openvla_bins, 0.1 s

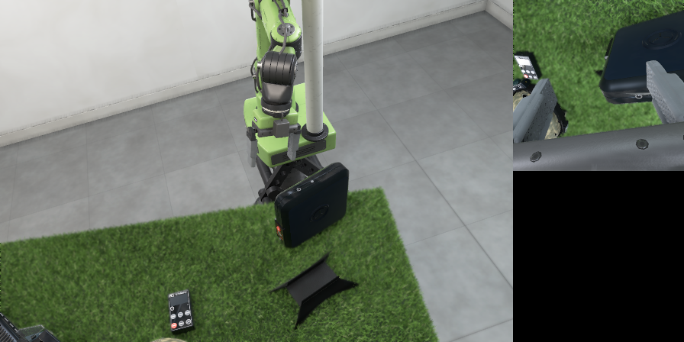R 37 -34 1020, -5 83 56, 93 -16 33, 94. Camera 1030, -12 -64 -76

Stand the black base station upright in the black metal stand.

132 130 130 138 146 135 255
